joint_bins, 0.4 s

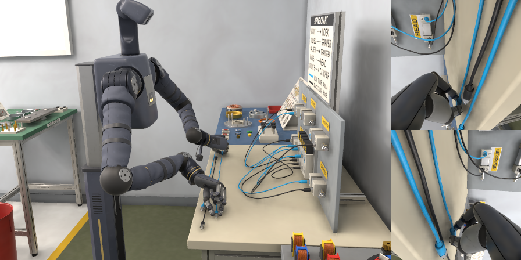R joints 6 45 -55 122 -33 -97 39, 391 -315 11, 10 -76 -64, 99 6 8, 0, tips 13 38 124, 15 59 127, 6 43 70, -10 40 62, -21 39 56. L joints 27 49 -81 122 -22 -109 55, 381 316 11, 6 77 -63, -100 0 -9, 0, tips 13 -38 124, 16 -60 127, 6 -44 70, -10 -40 62, -21 -39 56. Torso joints 770. Base. Camera 473 -1475 604, -12 96 -26, 99 11 -3

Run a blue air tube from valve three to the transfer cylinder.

131 128 131 144 130 115 116 0 127 124 130 128 131 129 128 128 126 128 128 126 128 128 126 132 129 132 144 130 115 118 0 128 129 128 128 127 129 128 128 125 128 128 126 128 127 125 128 128 128 128
